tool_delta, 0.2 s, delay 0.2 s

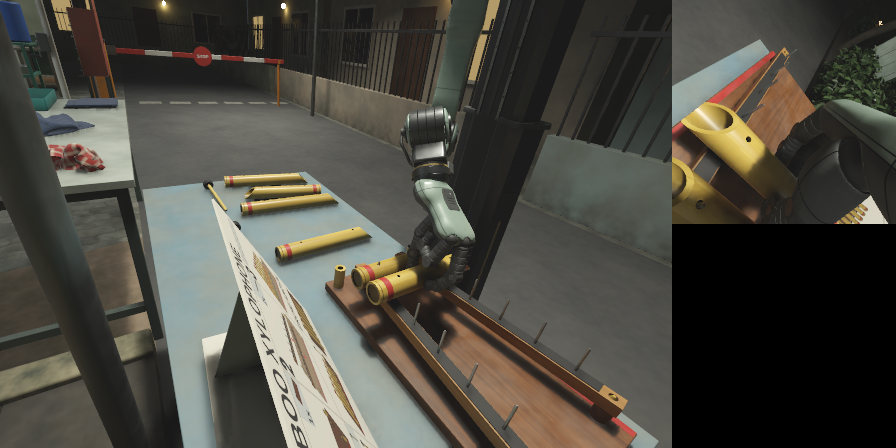R 193 345 475, -27 96 -9, 52 7 -85, 35, tips 20 28 149, 31 82 150, 8 82 150, -13 52 68. Base. Camera 463, 4 48 88, 100 -9 0

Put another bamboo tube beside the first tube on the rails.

R503501509500500500485t501521495i498487497m500492497r500500500 B500500500
